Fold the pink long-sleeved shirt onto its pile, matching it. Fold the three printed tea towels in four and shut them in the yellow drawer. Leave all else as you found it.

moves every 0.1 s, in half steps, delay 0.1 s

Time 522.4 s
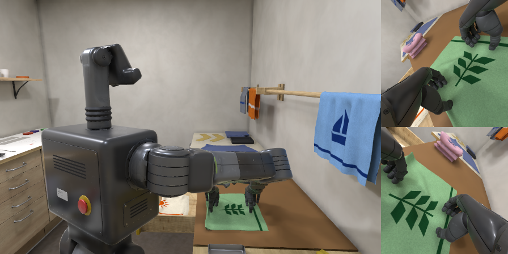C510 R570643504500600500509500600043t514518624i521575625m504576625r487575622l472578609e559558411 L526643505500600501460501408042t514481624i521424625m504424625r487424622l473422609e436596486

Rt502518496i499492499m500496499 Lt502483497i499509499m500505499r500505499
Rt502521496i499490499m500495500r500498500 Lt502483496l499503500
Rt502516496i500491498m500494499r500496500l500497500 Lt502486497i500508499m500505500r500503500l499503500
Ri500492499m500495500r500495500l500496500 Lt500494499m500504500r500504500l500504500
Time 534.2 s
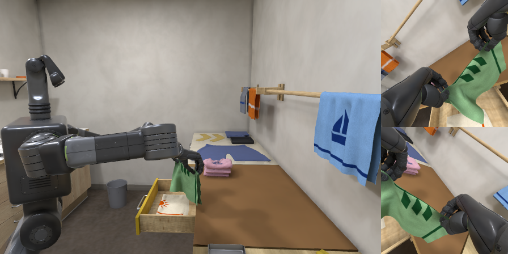C510 R503595496523597512584474548000t516544621i521559625m504558624r487555622l472556609e477536400 L483595535526597503404526486000t517456621i521441624m504442624r487444622l473443609e383580567

B498510492
B500505496
B501508494
B502516490
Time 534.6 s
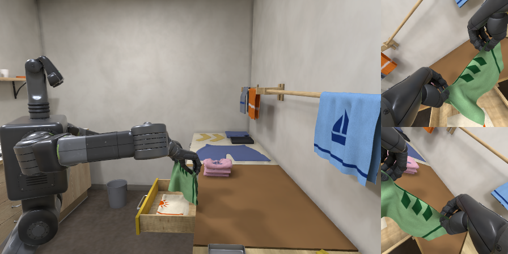C510 R501595496523597512586474545000t516544621i521559625m504558624r487555622l472556609e472536401 L482595536526597503404526489000t517456621i521441624m504442624r487444622l473443609e383580572

B503526484
B504534479
B505541475
B506547471
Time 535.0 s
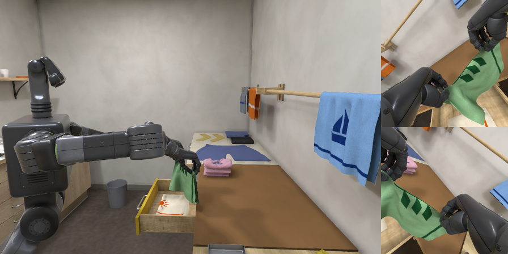C510 R500595498524597511587474541000t516544621i521559625m504558624r487555622l472556609e467536406 L482594539526597502404526493000t517456621i521441624m504442624r487444622l473443609e384580580

B507554467
B508559463
B509563461
B510565460
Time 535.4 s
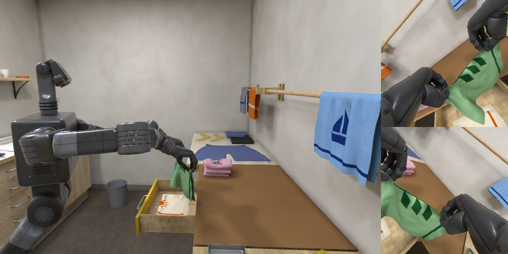C510 R497595506524597509591474533000t516544621i521559625m504558624r487555622l472556609e455536417 L483594549526597500403526502000t517456621i521441624m504442624r487444622l473443609e390580598

B510568458
B510567457
B510569457
B510568458
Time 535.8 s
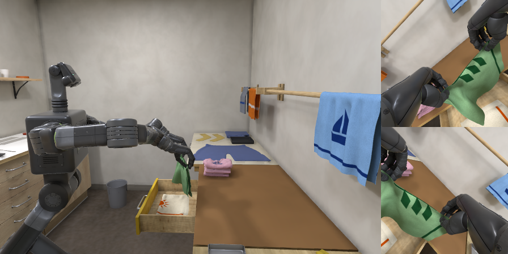C510 R494595518525597505594474522000t516544621i521559625m504558624r487555622l472556609e443536433 L486595561525597496404526513000t517456621i521441624m504442624r487444622l473443609e399580621

B509565460
B509561462
B508558464
B507552467
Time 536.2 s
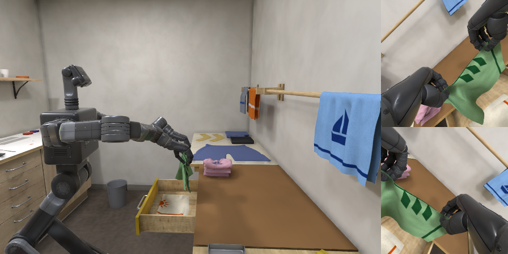C510 R493595529526597502596474511000t516544621i521559625m504558624r487555622l472556609e432536451 L490595573525597493406526524000t517456621i521441624m504442624r487444622l473443609e411580642

B506546471
B505539475
B504532480
B503524485
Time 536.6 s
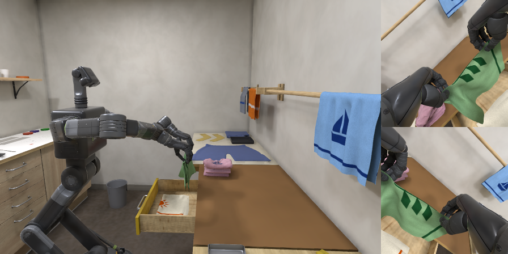C510 R493595536526597500597474502000t516544621i521559625m504558624r487555622l472556609e425536464 L494595581524597491409526532000t517456621i521441624m504442624r487444622l473443609e421580656

B502516490
B501508495
hold
hold
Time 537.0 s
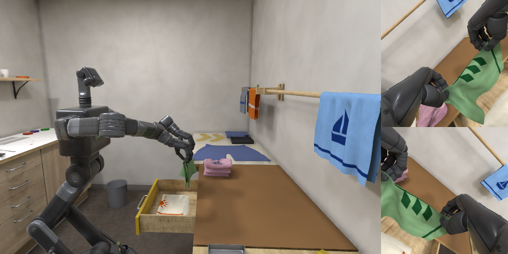C510 R493595539526597499597474499000t516544621i521559625m504558624r487555622l472556609e423536469 L496595583524597490410526535000t517456621i521441624m504442624r487444622l473443609e425580661

hold
hold
hold
L498498502
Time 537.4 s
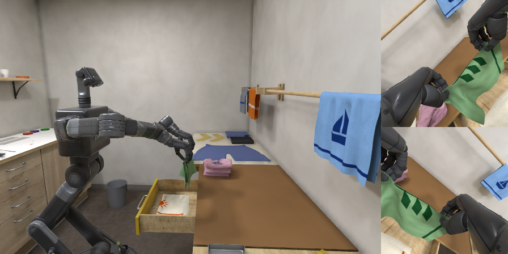C510 R493595538526597499597474499000t516544621i521559625m504558624r487555622l472556609e423536469 L495594583524597490410526535000t517456621i521441624m504442624r487444622l473443609e425580661

hold
hold
hold
hold
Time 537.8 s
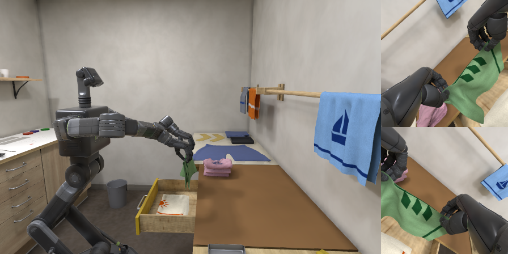C510 R493595539526597499597474499000t516544621i521559625m504558624r487555622l472556609e423536469 L495594583524597490410526535000t517456621i521441624m504442624r487444622l473443609e425580661

hold
hold
hold
hold
hold
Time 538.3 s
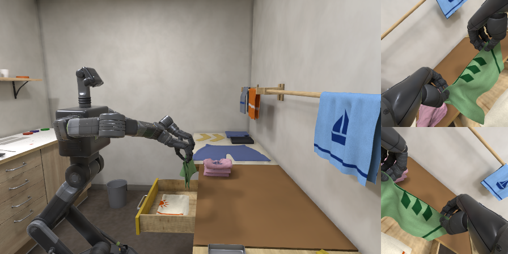C510 R493595539526597499597474499000t516544621i521559625m504558624r487555622l472556609e423536469 L495594583524597490410526535000t517456621i521441624m504442624r487444622l473443609e425580661

hold
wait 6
R504498500 L504498500
R512498499500500498500 L512498499500500498500
R520498499 L520498499
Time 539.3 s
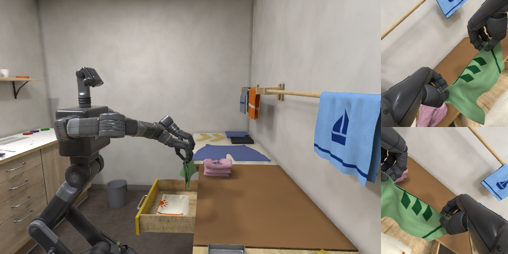C510 R494595539526597499597474499000t516544621i521559625m504558624r487555622l472556609e423536469 L496595583524597490410526535000t517456621i521441624m504442624r487444622l473443609e425580661

R522498497500500496500 L524498499498500496500
R526496497500500496500 L526496499498500496500
R528498498500500494500 L530496500498500496500
R534496498 L534496500498500496500
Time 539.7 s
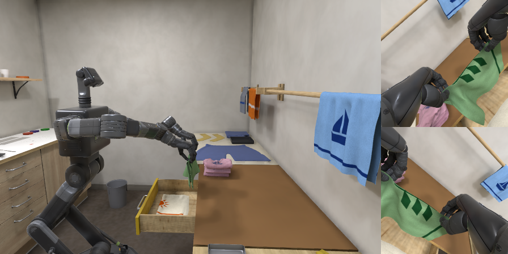C510 R499595538528596499596472499000t516544621i521559625m504558624r487555622l472556609e424537470 L501595582526596490411528535000t517456621i521441624m504442624r487445622l473443609e426580660

R536498496500500494500 L536498500498500494500
R542498496500500494500e509502516 L540498498498500494500
R542498496502500494500 L542498498500500494500
R546496495502500494500 L546498497498500494500
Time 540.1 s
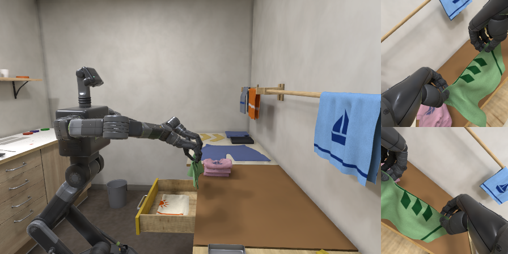C510 R506595538531595499595469499000t516544621i521559625m504558624r487555622l472556609e426538472 L509594582528595488411531535000t517456621i521441624m504442624r487445622l473443609e427579657

R548498495500500492500 L548500497498500492500
R552498495500500492500 L552498499498500492500
R554498495500500492500 L554498499498500492500
R556500495501500490500e513514525 L556500499498500492500
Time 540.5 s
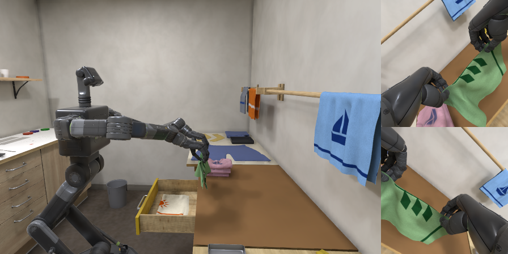C510 R516595537535594499594465499000t516544621i521559625m504558624r487555622l472556609e428540476 L519595581532594487413535535000t517456621i521441624m504442624r487445622l473443609e429578653

R558504495499500490500e516516531 L558502497495500490500
R558512495499500490500e514520531 L560508497495498490500
R554516495499500490500e514526533 L556514497495498488500
R536528498501500490500e511534525 L538528500497500490500
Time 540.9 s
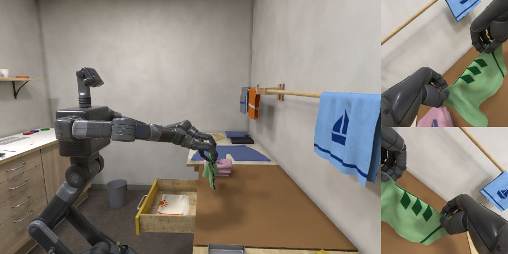C510 R528596536540592499592460500000t516544621i521559625m504558624r487555622l472556609e430543481 L530596581537592485415540533000t517456621i521441624m504442624r487445622l473443609e432577647

R516536497e507534516 L518536501
R498548498500502496500e502536508 L498548502500500496500
R488550499e498532502 L488550501
R474550501500500500500 L474552501500500500500
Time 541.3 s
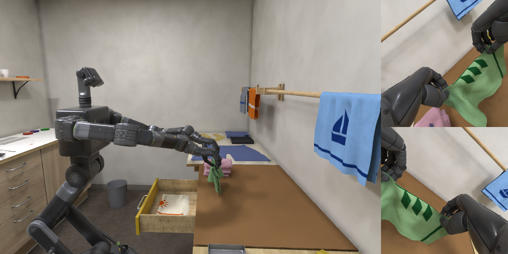C510 R531604536543590499590457499000t516544621i521559625m504558624r487555622l472556609e432548485 L534604580540590484416544533000t517456621i521441624m504442624r487445622l473443609e432579644

R460542502500500502500 L464542504500500502500
R452534503 L452534505
R448528503500500502500 L448528503502500502500
R446524503500500502500 L446526503502500504500e475522527
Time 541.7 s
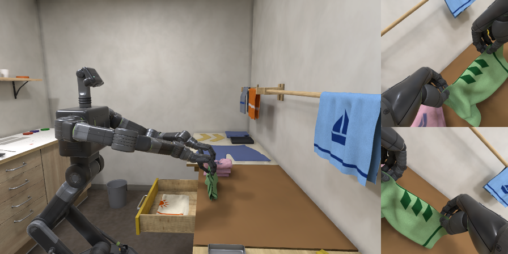C510 R523613537543590499590457499000t516544621i521559625m504558624r487555622l472556609e430554481 L526613581540590484416543533000t517456621i521441624m504442624r487445622l473443609e427588648

R444524501500500504500e489506479 L446524503e475520527
R446524503e491506480 L444524505e473522527
R446524503e489508481 L444524503500500502500
R446524503500500502500 L446524505
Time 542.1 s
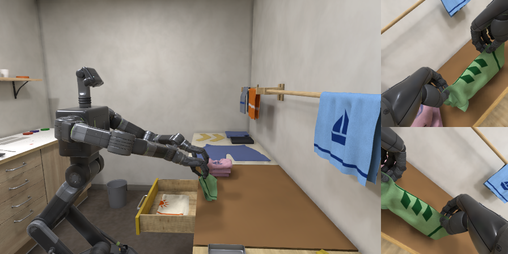C510 R514617537541591500591459499000t516544621i521559625m504558624r487555622l472556609e428555478 L517617581538591485415541534000t517456621i521441624m504442624r487445622l473443609e423591652

R446526501 L446526503500500502500
R448528503500500504500 L448528503500500504500
R448528503 L448528503
R450530503e491514490 L450530505502500502500
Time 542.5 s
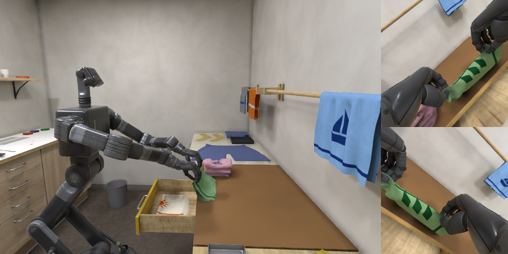C510 R504622538540592500592460499000t516544621i521559625m504558624r487555622l472556609e426558474 L507622582537592485415540533000t517456621i521441624m504442624r487445622l473443609e417596656

R452532503498500502500 L452532505502500502500
R456534502 L454534503
R456540502500500502500 L456538502
R456542500 L456542502500500502500
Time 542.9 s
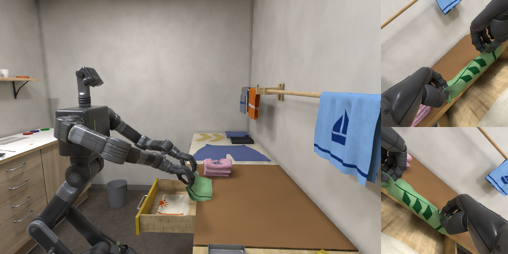C510 R496629539539592499592461499000t516544621i521559625m504558624r487555622l472556609e424561473 L498629583536592486414539534000t517456621i521441624m504442624r487445622l473443609e411600659

R458542500500500502500 L458542504
R460542502e494522500 L460542504502500502500
R462542502500500504500 L462542504502500502500
R464544502500500504500 L464544502502500504500
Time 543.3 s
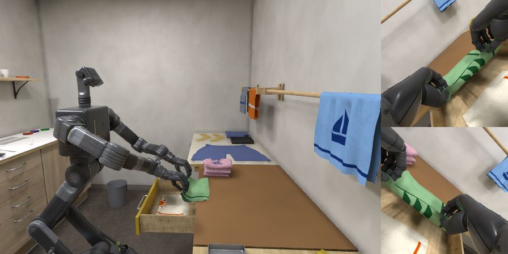C510 R488637539538593500593462499000t516544621i521559625m504558624r487555622l472556609e422567472 L491637583535593486414538534000t517456621i521441624m504442624r487445622l473443609e404604660

R466546502500500504500 L464546502e476514507
R466546502500500504500 L466546502500500504500
R466546502500500504500 L466546502500500504500
R464546500500500506500e494522506 L464546502502500506500
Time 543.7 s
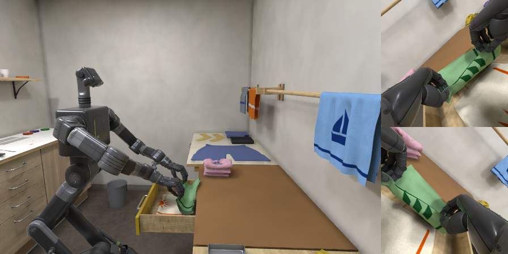C510 R481646539535594500594465499000t516544621i521559625m504558624r487555622l472556609e421572472 L484646584533594487413535534000t517456621i521441624m504442624r487445622l473443609e400607661

R464544500500500508500 L462544502502500508500
R464540502500500508500 L462542502504500508500
R462538502498500508500 L462540504504500508500
R462534502499500510500 L464534502504500508500
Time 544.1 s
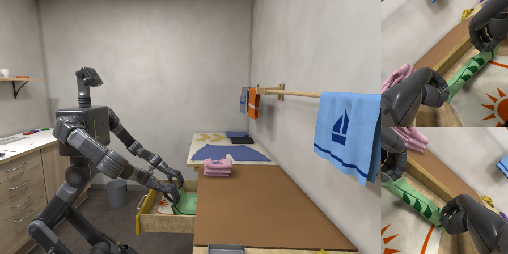C510 R475655540531595500595469499000t516544621i521559625m504558624r487555622l472556609e420576473 L477655584528595489411530535000t517456621i521441624m504442624r487445622l473443609e395610661

R464530502501500510500 L464530502503500510500
R464524502501500510500 L466524502503500510500
R466522502501500510500e498506500 L466522504505500510500
R468516502501500510500e500502502 L468516502505500510500
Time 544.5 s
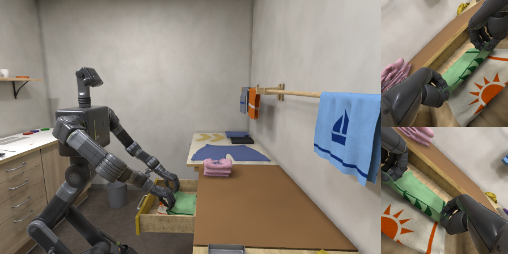C510 R468661540525597500597475499000t516544621i521559625m504558624r487555622l472556609e418580474 L471661584522597491410524535000t517456621i521441624m504442624r487445622l473443609e392611661

R470516502501500510500 L468514502504500508500
R472512502500500508500 L472512504502500508500
R474510499500500506500 L474510503502500506500
R476506499500500506500 L478508501502500506500
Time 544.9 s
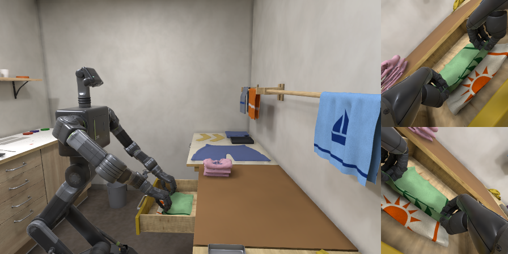C510 R462664541519598500598481499000t516544621i521559625m504558624r487555622l472556609e418581474 L465664585517598493408519536000t517456621i521441624m504442624r487445622l473443609e390612662

R482504499498500506500 L482506501502500504500
R490502501 L488504501
hold
hold
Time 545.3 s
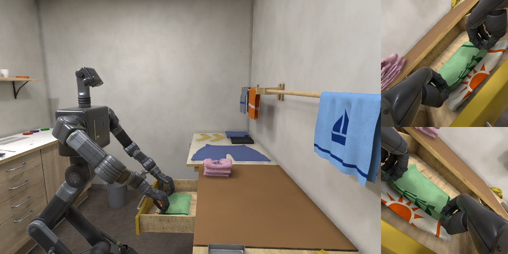C510 R459665541516599499599484499000t516544621i521559625m504558624r487555622l472556609e417581473 L462665585515599494408516536000t517456621i521441624m504442624r487445622l473443609e389612662

hold
hold
hold
hold
hold
R498498498
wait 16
R500498500500500502500 L498498500502500504500
R500498500500500506500t501510496i499491497 L498498500502500506500
R498498500500502508500t500505498i499493498m500498499r500501500l500502500 L498498500502500508500t500495498i500507498m500502500r500499500l500499500
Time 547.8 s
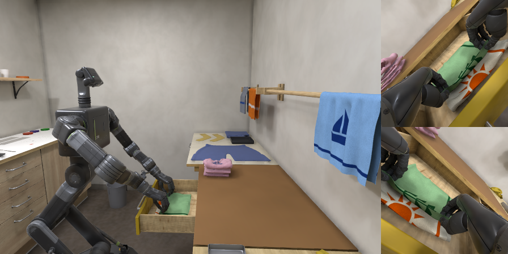C510 R459665541515599499599485499000t516544621i521559625m504558624r487555622l472556609e417581473 L462665585514599494408515536000t517456621i521441624m504442624r487445622l473443609e389612662

R496498498500502508500t499495502i500499500m500502501r500505500l500506500 L498498500502500508500t499505502i500501500m500498501r500495500l499495500
R496498498500500508500t499488503i500502501m500504501r500507500l500506500 L496496500502500508500t498512503i500498501m500496501r500493500l500493500
R496498500500500508500t499488503i500503501r500506500l500506500 L496496500504502508500t498513503i500497501m500495501
R494498502500500508500t499489501i500506500m500505500r500506500l500506500 L494496500502502508500t499512502i500494501m500495501r500495500l500495500
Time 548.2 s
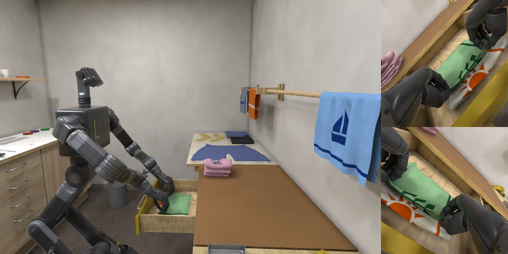C510 R459665540510599499599490499005t515540623i521559625m504560625r487559622l472561609e418580473 L461665585509599496407510536005t516460623i521441625m504440625r487440621l472438609e391612662

R494496502500500508500t500496500i500502500m500501500r500502500l500503500e508488502 L494498500502500508500t500504500i500498500m500498500r500498500l500498500
R494496500501500512500t500497500i500503500m500503500r500503500l500503500e510482501 L492496500505500512500t500503500i500497500m500498500r500497500l500497500
R492496500501500518500t500498500i500502500r500502500l500502500 L492494498507500516500i500499500
R488496501501500522500i500503500m500503500l500502500 L490494499507500518500t500502500i500498500m500498500r500497500l500498500e528488492
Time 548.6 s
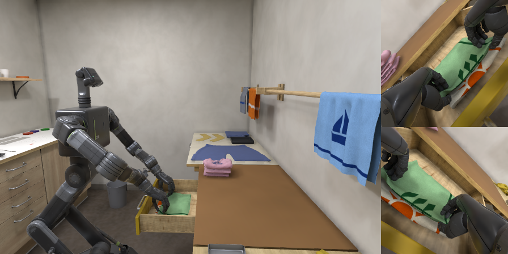C510 R458665541504600500600496499018t515530624i521563625m504563625r487564622l472566610e419578473 L460665585503600498407504537019t515470624i521436625m504436625r487436621l473434609e393611662

R488492501501500522500t500498500r500502500l500502500 L488496499507500520500t500502500i500498500m500498500l500498500
R490490501499500520500 L490492499509500520500
R492490500499500518500t500498500i500501500m500501500l500502500 L492490498507500518500t500502500i500498500m500499500r500499500
R496486500r500501500 L494486498t500501500i500499500
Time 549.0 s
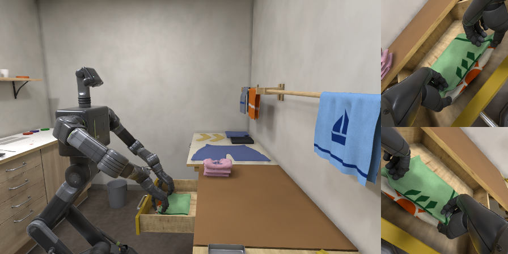C510 R455664541490600500600510499023t515528624i521566625m504566625r487567622l472569610e420575473 L458664585491600504407490537024t515472624i521434626m504434625r487433621l473431609e398609660

R496482500t500498500i500502500m500502500r500501500 L498480500t500502500i500499500m500499500r500498500l500498500
R498474500500500496500i500501500r500501500 L498474500500500496500t500501500i500499500r500499500
R500470500i500501500r500501500l500501500 L500470500t500502500m500498500r500499500
R500464500502500494500i500501500r500501500 L498466500498500494500i500499500r500499500
